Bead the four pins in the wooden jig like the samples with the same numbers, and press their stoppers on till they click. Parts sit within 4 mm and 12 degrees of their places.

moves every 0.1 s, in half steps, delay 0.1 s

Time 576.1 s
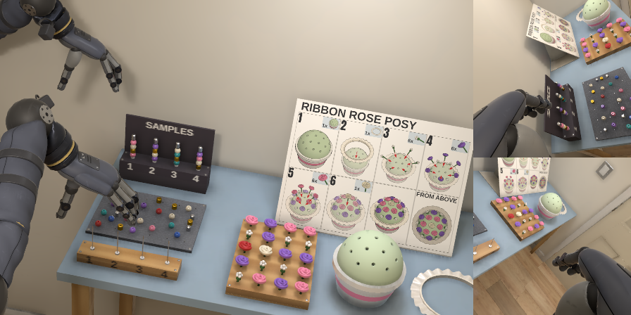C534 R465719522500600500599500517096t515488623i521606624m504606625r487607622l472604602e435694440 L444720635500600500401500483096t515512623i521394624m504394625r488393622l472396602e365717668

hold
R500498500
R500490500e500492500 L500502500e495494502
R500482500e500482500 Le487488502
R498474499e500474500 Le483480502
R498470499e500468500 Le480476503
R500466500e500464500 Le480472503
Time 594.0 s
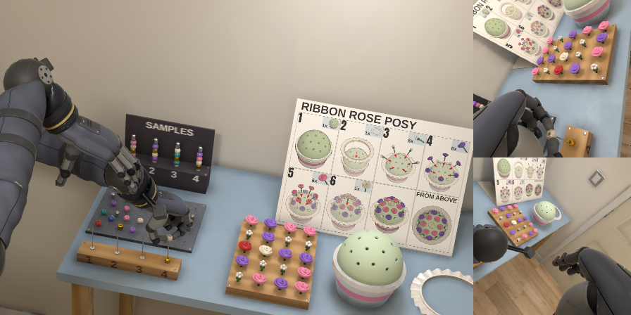C534 R465701522500600500599500517096t515488623i521606624m504606625r487607622l472604602e435676440 L496771568500600500419500442003t517467606i518441608m507456568r490459561l479460555e409731599

L500528500
L500538500
L500542500
L500542500t501498499
L498530499t500499500i500501500
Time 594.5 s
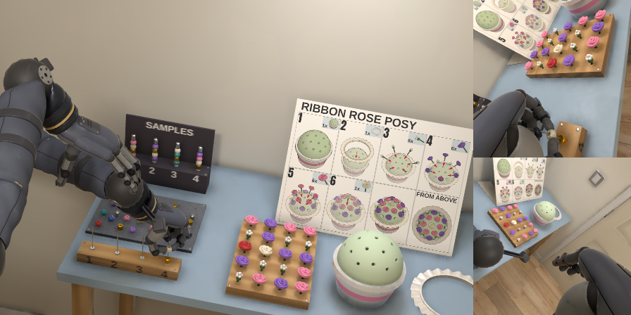C534 R465701522500600500599500517096t515488623i521606624m504606625r487607622l472604602e435676440 L497781568500600500419500442003t517467606i518441608m507456568r490459561l479460555e408733597

L498514499t500501500i500499500
L500504500t500503501i500498500
Li500498500
Lt500502500
Lt500499499i500498499m500500502r500500502l500500501
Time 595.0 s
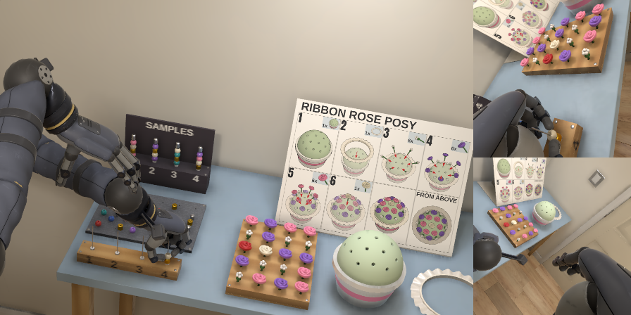C534 R465701522500600500599500517096t515488623i521606624m504606625r487607622l472604602e435676440 L497782568500600500419500442007t518470607i518439608m507456568r490459561l479460555e407734597

L500496500t500501499i500497499m500500504r500501503l500501502
L500478500500498500500m500500504l500501503
L499454502500496500500m500500503r500501503
L498430508500494500500m500500502l500500502
L494420519500494500500r500500502e511480526
L480452550500494500500l501500501
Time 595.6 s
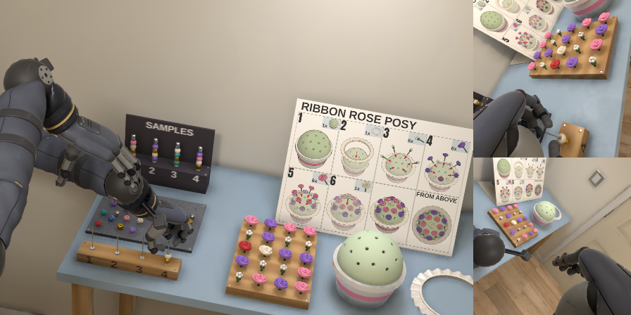C534 R465701522500600500599500517096t515488623i521606624m504606625r487607622l472604602e435676440 L496771569500600500421500439009t518470606i518436607m507457573r490460565l478461559e409731600

L469496583500492500500
L465534595499492502500m500500501
L467552587499494502500
L471560575500494500500
L476556565500492500500
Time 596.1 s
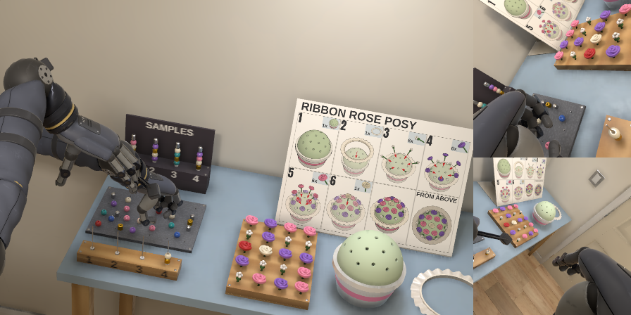C534 R465701522500600500599500517096t515488623i521606624m504606625r487607622l472604602e435676440 L488777591500600500425500434009t518470606i518436607m507457574r490460566l479461559e399737616

L481544549500494500500e473512529
L486530534500496500500e483504523
L492516519
L496508507500498500500
hold
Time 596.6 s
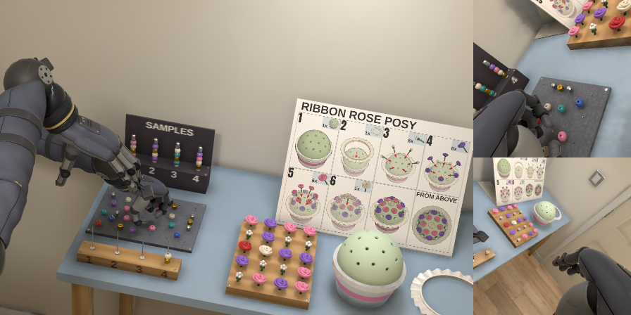C534 R465701522500600500599500517096t515488623i521606624m504606625r487607622l472604602e435676440 L484784599500600500427500431009t518470606i518436607m507457574r490460566l479461559e394739620

hold
hold
hold
L504518500
L509534500t500499500
